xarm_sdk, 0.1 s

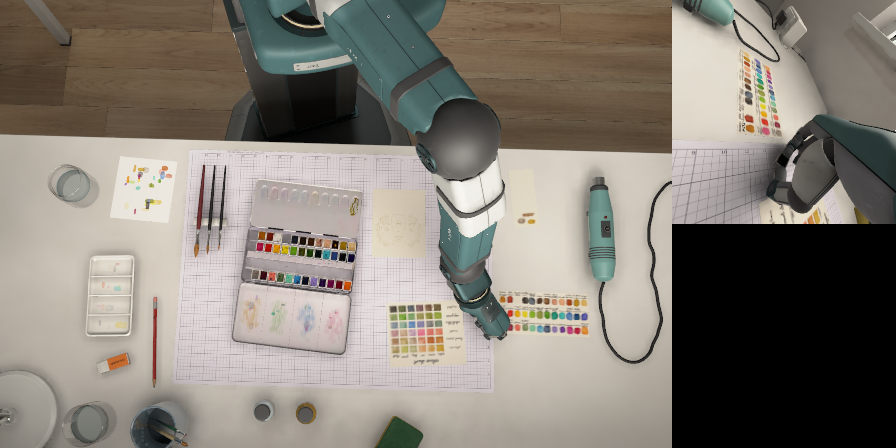R 612 164 751, 7 -13 -99, 89 45 0, 7, tips 17 30 106, 18 61 108, 6 43 70. Camera 573 -121 2021, -18 6 -98, 29 96 0
arm.set_servo_cartesian([612.4, 163.5, 751.2, -180.0, 8.6, 117.0])
arm.set_gripper_position(61)
arm.move_thumb(17.5, 30.3, 106.2)
arm.move_index(17.9, 61.1, 108.2)
arm.move_middle(6.5, 43.3, 70.4)

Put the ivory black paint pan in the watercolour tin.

arm.set_servo_cartesian([612.4, 163.3, 750.5, -180.0, 8.5, 117.0])
arm.set_gripper_position(113)
arm.move_thumb(17.0, 25.2, 106.2)
arm.move_index(17.4, 65.2, 108.1)
arm.move_middle(6.4, 43.2, 70.8)
